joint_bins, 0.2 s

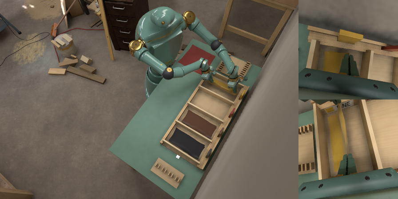R joints 92 -9 -101 75 80 -75 92, 524 164 881, 43 24 -87, 40 -92 -6, 2. L joints 68 22 -43 63 66 -95 73, 705 242 882, 44 1 -90, 31 -94 14, 2. Torso joints 284. Base. Camera 1087 -655 2396, -42 18 -89, 55 83 -9

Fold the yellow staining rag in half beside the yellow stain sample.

125 130 125 128 126 128 128 1 129 122 125 119 121 136 125 0 128 128 128 128
